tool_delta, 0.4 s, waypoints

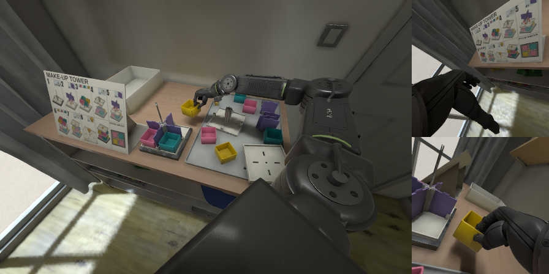R -40 407 550, -34 94 -1, -81 -28 51, 0, tips 13 34 103, 20 44 105, 5 42 105, -8 36 47, -18 35 43. L -485 280 115, 0 100 0, 61 0 -79, 81, tips 13 10 103, 18 -89 104, 3 -90 105, -11 -90 102, -24 -88 86. Base. Head -38 49. Camera 527, 0 76 66, 100 0 0

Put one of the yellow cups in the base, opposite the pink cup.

R578489520504509475500t505537473i494477486m498478485r500499500l500500500 L500500500500500500500 B500500500 E500500
